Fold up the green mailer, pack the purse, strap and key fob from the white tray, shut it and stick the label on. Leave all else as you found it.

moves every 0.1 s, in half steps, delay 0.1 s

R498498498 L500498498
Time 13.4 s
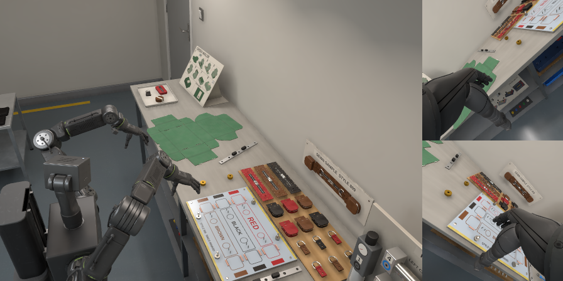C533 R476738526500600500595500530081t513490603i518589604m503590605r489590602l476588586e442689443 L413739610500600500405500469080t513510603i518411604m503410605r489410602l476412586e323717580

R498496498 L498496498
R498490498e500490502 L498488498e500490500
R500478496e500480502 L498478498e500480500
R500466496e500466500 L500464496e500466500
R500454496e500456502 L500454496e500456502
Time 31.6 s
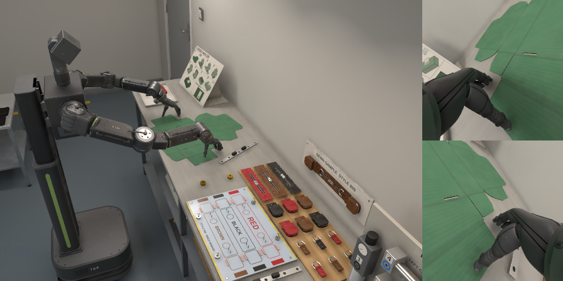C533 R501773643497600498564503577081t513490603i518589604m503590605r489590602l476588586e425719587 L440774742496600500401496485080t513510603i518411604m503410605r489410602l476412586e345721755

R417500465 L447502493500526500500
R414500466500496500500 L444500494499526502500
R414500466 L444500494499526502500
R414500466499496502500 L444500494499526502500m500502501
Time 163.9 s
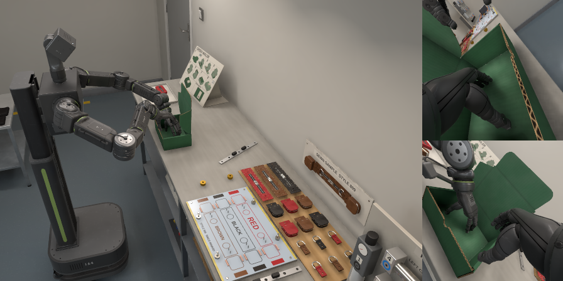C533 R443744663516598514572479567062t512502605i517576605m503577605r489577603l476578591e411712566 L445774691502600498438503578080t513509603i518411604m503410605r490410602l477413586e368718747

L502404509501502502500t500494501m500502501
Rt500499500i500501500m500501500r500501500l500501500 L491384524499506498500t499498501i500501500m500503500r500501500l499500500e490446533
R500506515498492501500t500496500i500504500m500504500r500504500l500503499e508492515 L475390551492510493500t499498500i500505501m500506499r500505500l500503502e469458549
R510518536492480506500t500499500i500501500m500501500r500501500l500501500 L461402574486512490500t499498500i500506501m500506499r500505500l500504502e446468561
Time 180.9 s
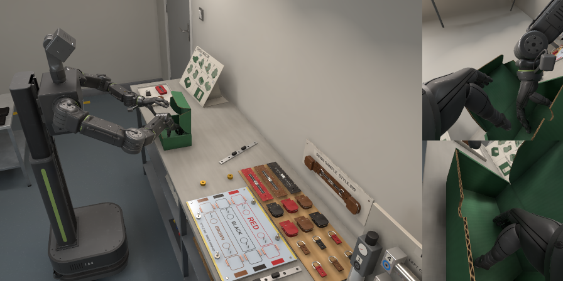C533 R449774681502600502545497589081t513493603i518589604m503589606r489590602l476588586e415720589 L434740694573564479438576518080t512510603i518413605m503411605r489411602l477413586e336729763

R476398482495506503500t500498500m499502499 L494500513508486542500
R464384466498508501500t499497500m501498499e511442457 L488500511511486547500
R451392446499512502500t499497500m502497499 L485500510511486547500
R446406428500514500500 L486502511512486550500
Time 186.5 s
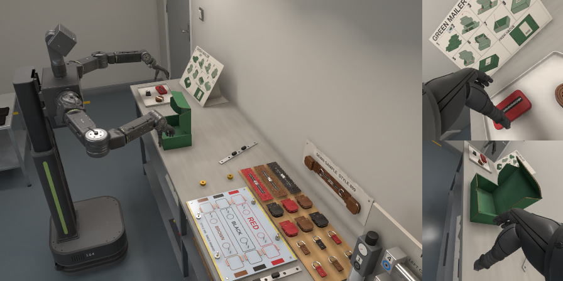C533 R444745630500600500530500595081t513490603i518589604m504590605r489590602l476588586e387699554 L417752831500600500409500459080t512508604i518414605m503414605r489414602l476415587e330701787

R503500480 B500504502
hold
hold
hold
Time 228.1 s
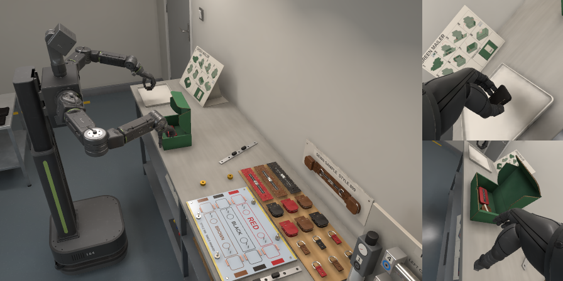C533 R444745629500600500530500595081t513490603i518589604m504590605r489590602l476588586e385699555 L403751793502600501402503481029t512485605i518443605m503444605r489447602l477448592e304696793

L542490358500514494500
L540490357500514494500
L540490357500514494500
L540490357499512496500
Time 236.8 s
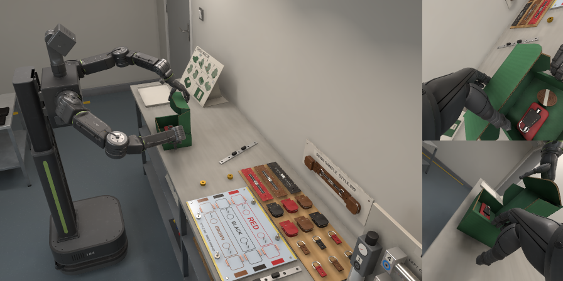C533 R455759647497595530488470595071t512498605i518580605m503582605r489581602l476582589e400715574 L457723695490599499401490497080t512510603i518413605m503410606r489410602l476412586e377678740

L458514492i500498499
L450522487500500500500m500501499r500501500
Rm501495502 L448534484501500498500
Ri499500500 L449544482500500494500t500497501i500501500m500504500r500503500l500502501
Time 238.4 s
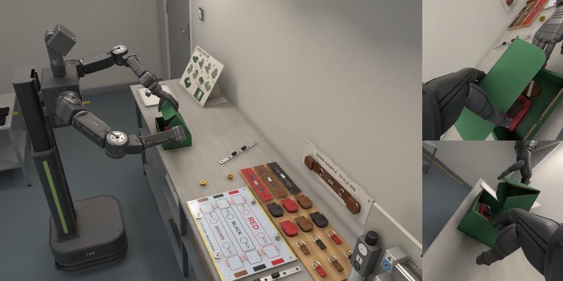C533 R455759647497595530488470595071t512498605i517581605m503581605r489581602l476582589e400715574 L443735690501600500400501495080t513507604i517411603m503413605r489413602l477415588e373679749

Rm501494502 Lt499497500i502507503
L499506497500502500500t499495502i502511503m501506501r500503500l500501501
L497512497500502494500i501512503m500507501
L495518496500502487500t500487503i500512503m500503501r500506500l500505502e498504506
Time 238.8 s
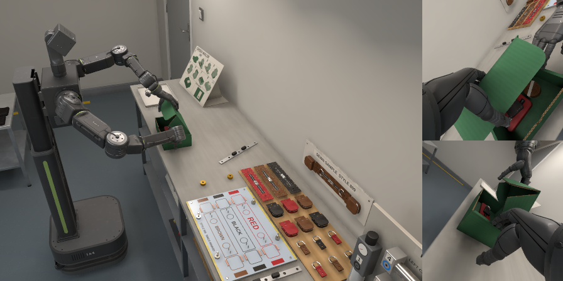C533 R455759647497595530488470595071t512498605i517581605m503581605r489581602l476582589e400715574 L443735689502600500400502495080t513507604i518411604m503413605r489414602l477416588e373679749

L494522494501502485500t501476502i500513503m500503501r500506500l500504502
L494522494499502485500t501465499i500518503m500506501
L494524494502500484500t501467496i500520502m500508500
L495522496500500483500t500485498i500514501m500505500
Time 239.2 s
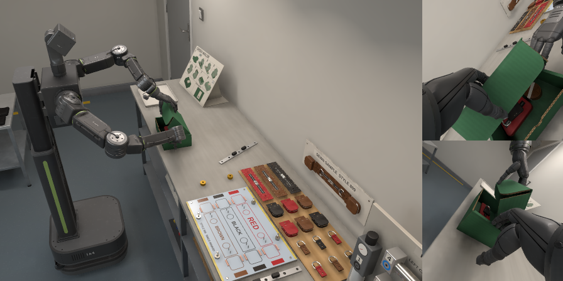C533 R455759647497595530488470595071t512498605i517581605m503581605r489581602l476582589e400715574 L442738688510600500401510496058t513490607i517420606m503418606r489421602l477420590e373680749

L495522496500500481500t499489495i501520497m500514498r500505500l500504502
L494520498500500481500t500497499i501508500m500505500r500502500l500502501
L493520495500500481500t500502501i500496500m500496500r500499500l500499500
L491516495502502482500i500494501m500491501
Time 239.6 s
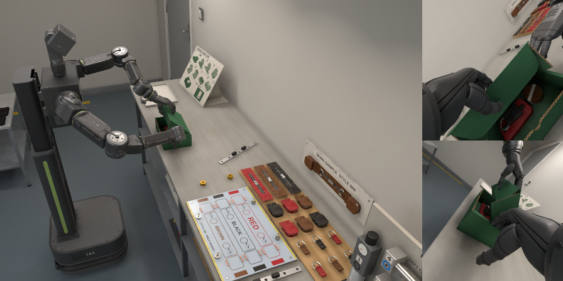C533 R455759647497595530488470595071t512498605i517581605m503581605r489581602l476582589e400715574 L442741688521598501402521495036t513479604i517430606m503430605r489424602l477423591e373683750

L493516495502502482500t501502501i500495500m500492500r500497500l500497499e502518501
L494514498502500484500i500499500m500498500r500499500l500499500e503512499
Lm500501500r500502500l500501500
Rm501493502 Lt500498500m500504500r500503500l500503501
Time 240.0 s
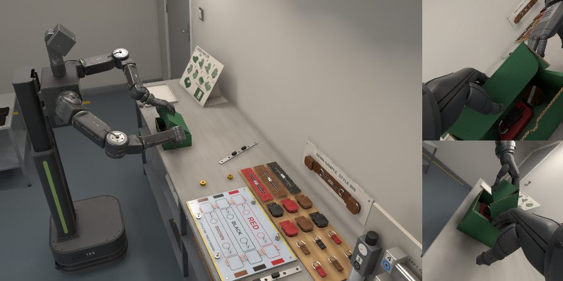C533 R455759647497595530488470595071t512498605i517581605m503581605r489581602l476582589e400714574 L441743687531595501405531496049t514483606i516421606m503421606r489421602l477420590e373686751

Li501503501m500505500r500505500l500503501
Lr500505500l500503501
Lt500497499i501504501m500504500r500505500l500504501
L499504502501500498500t499492498i501498500m500501500r500499500l500499500
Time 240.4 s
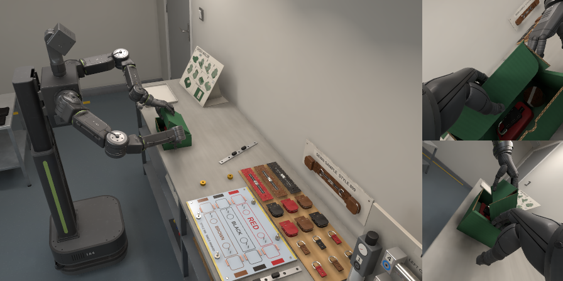C533 R455759647497595530488470595071t512498605i517581605m503581605r489581602l476582589e400714574 L441743687533594501406533496049t514483606i517421606m503423606r489426602l477424591e373686751

L492514499500500487500t499488497i501500500m500502499l500498500
L484524497502502475500
Rm501493501 L476532496502502471500t500492498i500503500
L474534495501500473500m500505500
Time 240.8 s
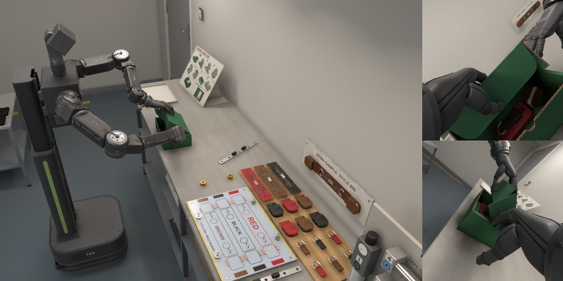C533 R455759647497595530488470595071t512498605i517581605m503581605r489581602l476582589e400714574 L440745686538592502408538496046t513478604i517418606m503421605r489425602l477423591e373688751

L473532493500500487500t501496499
L475526493499500502500
L482516496499500508500
L490510499m501505500
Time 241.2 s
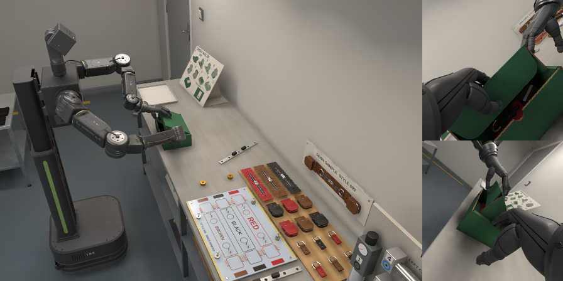C533 R455759647497595530488470595071t512498605i517581605m504581605r489581602l476582589e400714574 L436750685547588502412547496044t514477604i517418606m503421605r489424602l477423591e373694751

Le503492497
hold
hold
Ri501499500
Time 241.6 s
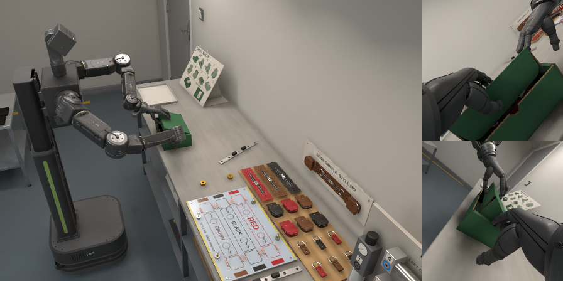C533 R455759647497595530488470595071t512498605i517581605m504581605r489581602l476582589e400715574 L435751685545590502411545496045t514477604i517418606m503421605r489424602l477423591e373694751

Rm501492502
L494502500501500504500t500498500i500501500m500503500
L485508499500500511500t499500500i500499500m499500500
L480510497500500517500t500501500m500499500r500499500l500499500
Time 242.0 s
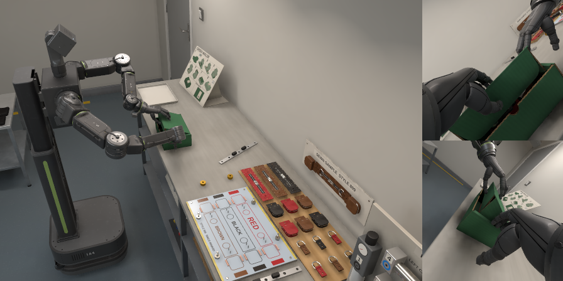C533 R455759647497595530488470595071t512498605i518580605m504581605r489581602l476582589e400715574 L435751685544590502410544496045t514477604i517418606m503421605r489424602l477423591e374693751

Rm500492502 L479512499499500521500t500501500i500499500m500499500r500498500l500498499
Ri499500500 L481510500499500521500i500501501m501501500r500499500l500499500
L484510498497500520500i500501500m501501500r500499500l500498499
L485512499499500521500t500507500i500498499m500497500r500495500l500494498
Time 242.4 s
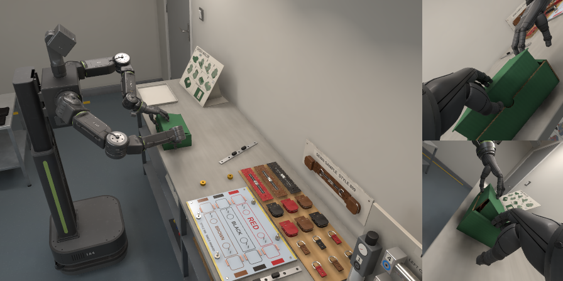C533 R455759647497595530488470595071t512498605i518580605m503581605r489581602l476582589e400715574 L432753685535594502406535496051t514479604i517414605m503416605r489422602l477423591e373693751

L487516500499500521500t499517500i501497499m500494500r500493500
L489524500500500519500t499518500m500496500r500496500l500497499
L492532499t499516500i501496498m500495500r500498500
L496530501499500508500t499510500r500501500
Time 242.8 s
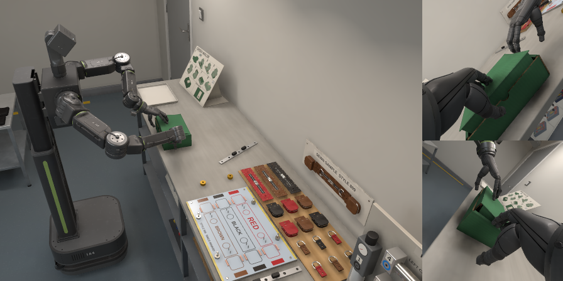C533 R455759647497595530488470595071t512498605i517581605m503581605r489581602l476582589e400715574 L429755684524597501403524496068t513492605i517412605m503411605r489416602l477419589e373692751

L497522501m501498501r500502500
Li501497499
Rm501491501 Lm501501501
Li500498499
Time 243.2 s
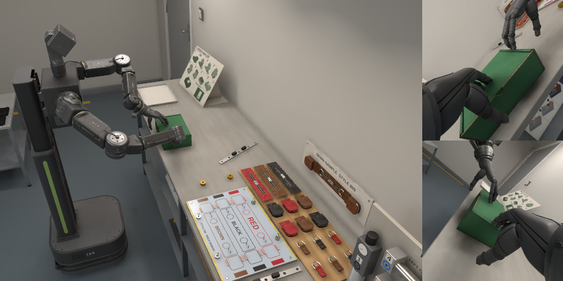C533 R455759647497595530488470595071t512498605i517581605m503581605r489581602l476582589e400715574 L428759684521598501402521496079t512502605i518412605m503408605r489418602l477418589e374694751

Lm500502500
Li499501500m500502500
Lm500503500
hold
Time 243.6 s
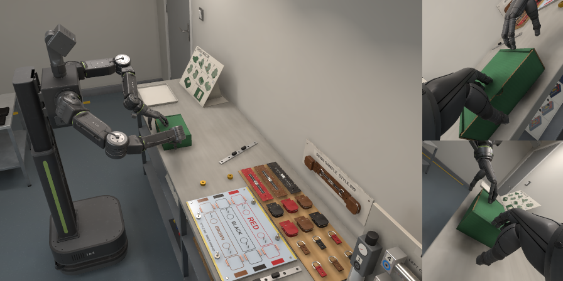C533 R455759647497595530488470595071t512498605i517580605m504581605r489581602l476582589e400715574 L429759684521598501402521496077t512502605i517413605m504410605r489418602l477418589e374695751

Lm500503500
Lm500503500
Li501497499m500503500
L499504502i501496499e501498498
L499506502m500503501e501498498
L499508502i500498499e501502498
L499510502i500501501e500504500
Li500503501e500506500
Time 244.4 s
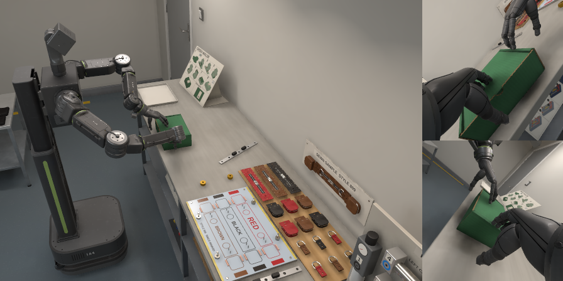C533 R455759647497595530488470595071t512498605i517580605m503581605r489581602l476582589e400714574 L429759684522598501402522496079t512502605i518410604m504410605r489418602l477418589e374694750

Li500505501
Li500504501m499504501
Rm501491502 Li500503500
Li500502500
Li500501499m499504502
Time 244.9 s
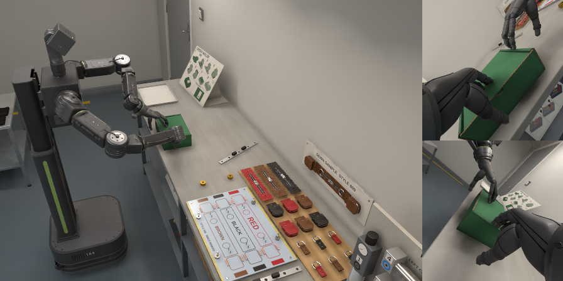C533 R455759647497595530488470595071t512498605i517581605m503581605r489581602l476582589e400714574 L429760684523597501403523496076t512502605i518415606m503411605r489418602l477418589e374694750

Li500501499
Li500501498
R500498494 L499496502i500500498
R504472482493498502500 L497474501i500499497
R500456475491504501500 L499458502
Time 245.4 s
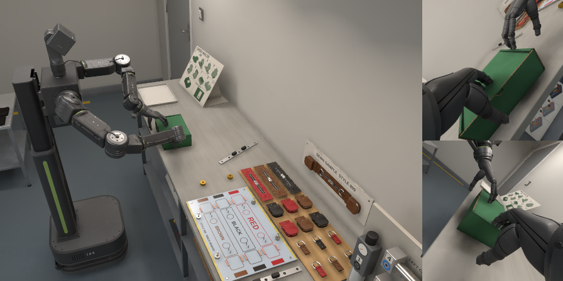C533 R455759647497595530488470595071t512498605i517581605m503580606r489581602l476582589e400714574 L429759684522598501403522496076t512502605i518416604m503411606r489418602l477418589e374694750

R493448476487518502500m500500499 L496448501499498502500i500502501m500501500
R481454481482532502500m500507499 L493454502i500504502m501502499e497464501
R476464483480540502500m499507499e474460455 L492464506t500502500i500502502m501503499r500499500l500499500e496472505
R476472485480544502500m500505499 L493474519501504504500
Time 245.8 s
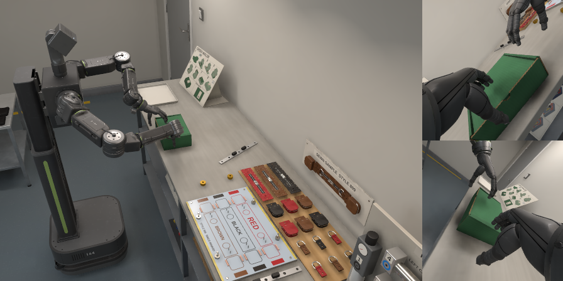C533 R455752643498597522499478597069t512498605i517581605m504577606r489581602l476582589e398710569 L428752684521598501402521495073t512502605i518417605m503415606r489418602l477418589e373690751

R477474488480546503500 L491478537500506506500
R476476489480546503500 L485482560500510511500t500503500i500497500m500498500r500496500l500497498
R476474489480546503500 L477478583501514515500i500498500m500499500r500499500l500498499
R475478491485546501500 L472474605502518520500t500505499i500496500m500494500r500495500l499494497e430460585
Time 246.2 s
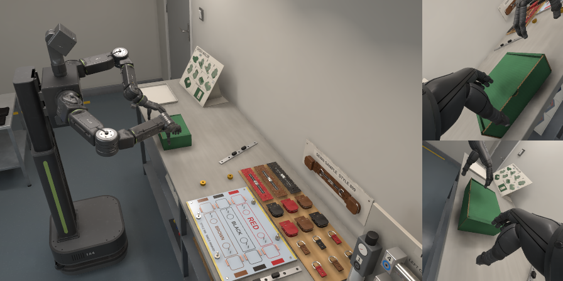C533 R451748640501599511524489596071t512498605i517581605m504581605r489581602l476582589e394704563 L427749690517599501401517499077t512506605i518415605m504416606r489416602l477418589e370686756

R477482494492548499500 L468472620500520523500t500504499i500497499r500496500e416454589
R477488498501548496500 L461476630499522521500i500497499r500496500e399460594
R480494503509548493500 L449486633500526517500r500497500l500498499e389476592
R479498505512548489500 L438496633500526511500e380490587
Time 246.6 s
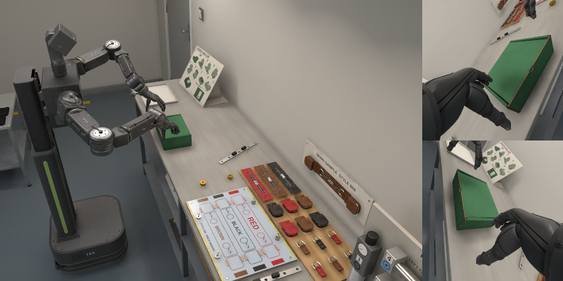C533 R448746639504600506549493587071t512498605i517581605m504581605r489581602l476582589e390700558 L422745710505600500401505510080t512510603i518411604m504411606r489411602l476412586e357680771

R478498507514548490500 L432504633501528509500e375496577
R478498509514546490500 L444504605501522504500
R480498510515546488500 L465504564
R484500509517540483500 L484502528
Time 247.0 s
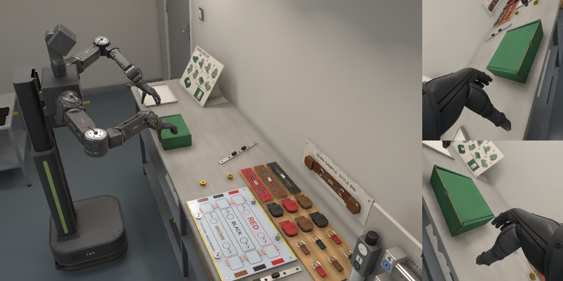C533 R445745640512599510569484570071t512498605i517581605m504581605r489581602l476582589e386699555 L412745730501600499403501525080t512510603i518411604m504411606r489410602l476412586e338678784

R487502506522534474500
R489502507525526466500
R487500508526522462500l500501499
R489500507527520461500t500501500l500499500
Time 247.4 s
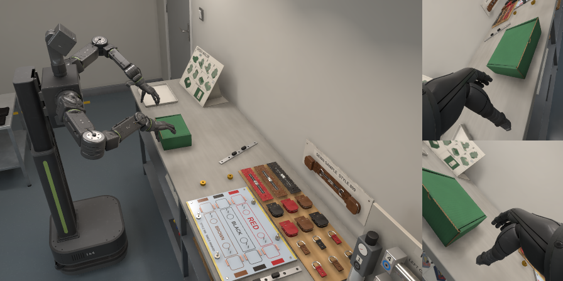C533 R444746641529594518578466553071t512498605i517581605m504581605r489581602l476582589e383701553 L411745732501600500403501526080t512510603i518411604m504411606r489410602l476412586e334679786

R493502502527518461500t501500500r500499500l500502499
R507508481527512459500t500502500i500499500r500496500l500498501
R520516454528506457500t500509501i500495501m500497500r500494500l501494503
R532524428526498456500t500502500i500497500r500498500l501493503
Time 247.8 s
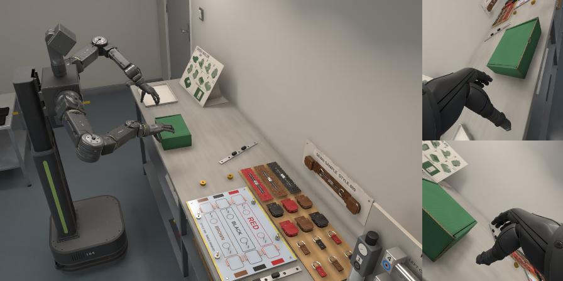C533 R445746641551582527572443539069t513499605i517580605m504581605r489579602l476582589e380704552 L411745732500600500403501526080t512510603i518411604m504411606r489410602l476412586e334679786

R536528415524496455500t500504500i500495500m500495500r500495500l500494502
R537530413524492455500i500493499m500495500r500495500l500494501
R539532414524492455500t500502500i500496500m500495500
R528526433519492464500t500503500i500496500m500495500r500496500
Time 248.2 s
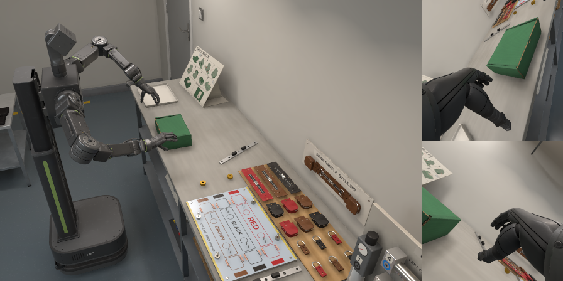C533 R452750627568562538555422530058t513504605i517573605m504575605r489573602l477573592e375703549 L411745731501600500403501526080t512510603i518411604m504411606r489410602l476412586e334679786

R514516460512494477500m500496500
Rt500503500
Rt500503500
R497498501i500498500
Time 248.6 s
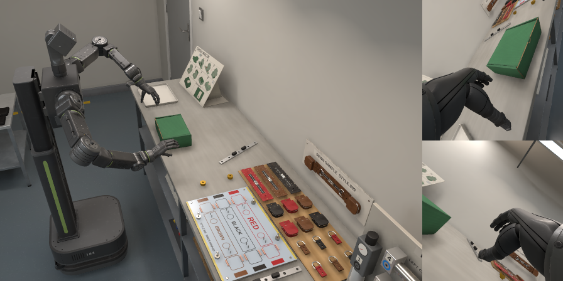C533 R455753621574550544543413526052t513506605i517570605m504571605r489570602l477572592e375706549 L411745731500600500403500526080t512510603i518411604m504411606r489410602l476412586e334679786

Rt500510499i500494499m500496499
Rt500501500i500499500m500499500
Rt500508499i500497500m500497500
Rt500496500i501503500m499502500
R497496503
hold
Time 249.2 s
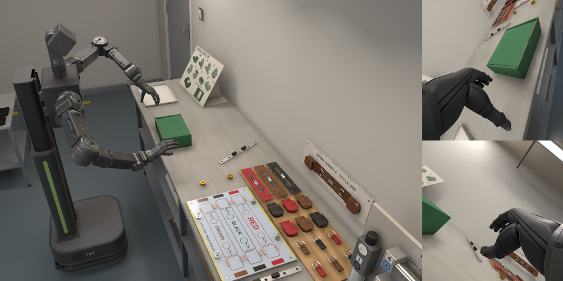C533 R455753621574550544543413525042t513514604i517567605m504568605r489570602l477572592e375706549 L411745731500600500403501526080t512510603i518411604m504411606r489410602l476412586e334679786

hold
hold
hold
B500499500
B500496500
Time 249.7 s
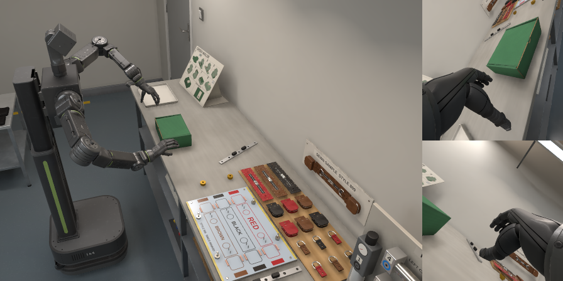C533 R455752621574550544543413525049t513509605i518569605m503570605r489570602l477572592e375706549 L411745731500600500403501526080t512510603i518411604m504411606r489410602l476412586e334679786

B500493500
L499498497 B500489500
B499485500
B499480500
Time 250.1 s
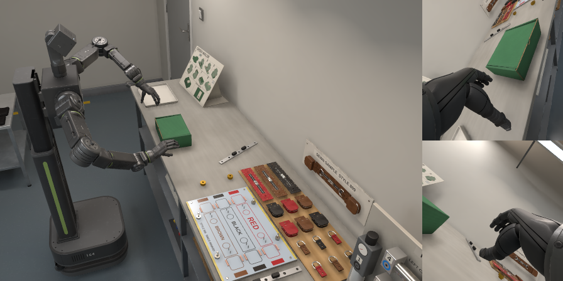C533 R456752619575550544543413526049t513509605i518569605m503570605r489570602l477572592e376706547 L412745729501600500403501526080t512510603i518411604m504411606r489410602l476412586e335679783

B499477500
B500474500
B499470500
B499467500
